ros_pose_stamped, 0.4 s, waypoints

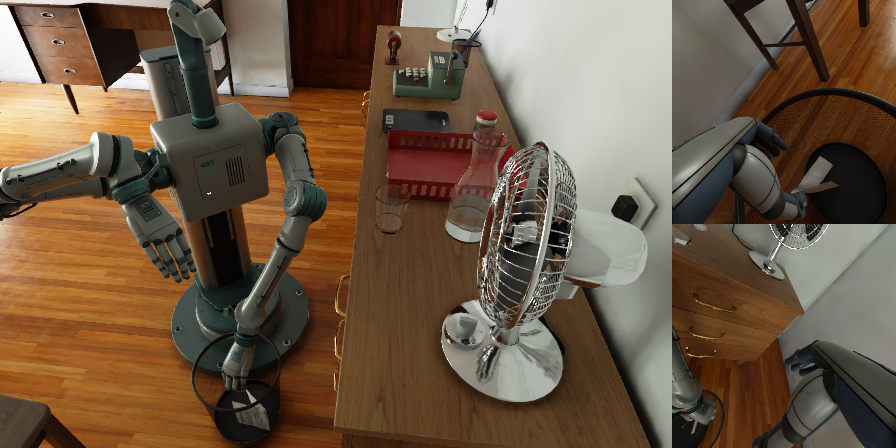R 418 -210 822, 0 0 -100, 97 25 0, 93, tips 15 -10 122, 21 103 119, 4 105 123, -13 105 119, -28 102 98. L 405 -140 295, -8 15 -99, -48 86 17, 61, tips 15 -9 122, 21 -86 123, 4 -86 123, -13 -86 119, -27 -87 105. Camera 1097 -268 1429, -63 41 -65, 54 84 1
right_pose: {position: {x: 0.4177, y: -0.2096, z: 0.8223}, orientation: {x: -0.614, y: -0.789, z: 0.001, w: 0.002}}
right_gripper: {position: 0.0931}
right_thumb: {thumb_x: 0.0149, thumb_y: -0.0098, thumb_z: 0.1220}
right_index: {index_x: 0.0213, index_y: 0.1034, index_z: 0.1191}
right_middle: {middle_x: 0.0040, middle_y: 0.1051, middle_z: 0.1229}
right_ring: {ring_x: -0.0125, ring_y: 0.1054, ring_z: 0.1195}
right_little: {little_x: -0.0284, little_y: 0.1015, little_z: 0.0984}
left_pose: {position: {x: 0.4046, y: -0.1399, z: 0.2948}, orientation: {x: 0.249, y: -0.965, z: -0.082, w: 0.023}}
left_gripper: {position: 0.0614}
left_thumb: {thumb_x: 0.0151, thumb_y: -0.0094, thumb_z: 0.1222}
left_index: {index_x: 0.0213, index_y: -0.0857, index_z: 0.1228}
left_middle: {middle_x: 0.0037, middle_y: -0.0859, middle_z: 0.1228}
left_ring: {ring_x: -0.0126, ring_y: -0.0860, ring_z: 0.1190}
left_little: {little_x: -0.0275, little_y: -0.0869, little_z: 0.1050}

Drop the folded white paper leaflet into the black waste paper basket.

right_pose: {position: {x: 0.4176, y: -0.2095, z: 0.7744}, orientation: {x: -0.614, y: -0.789, z: 0.001, w: 0.002}}
left_pose: {position: {x: 0.4045, y: -0.1399, z: 0.2471}, orientation: {x: 0.249, y: -0.965, z: -0.082, w: 0.023}}
left_gripper: {position: 0.0615}
left_thumb: {thumb_x: 0.0151, thumb_y: -0.0100, thumb_z: 0.1224}
left_index: {index_x: 0.0215, index_y: -0.0853, index_z: 0.1226}
left_middle: {middle_x: 0.0037, middle_y: -0.0861, middle_z: 0.1228}
left_ring: {ring_x: -0.0126, ring_y: -0.0857, ring_z: 0.1190}
left_little: {little_x: -0.0275, little_y: -0.0863, little_z: 0.1054}
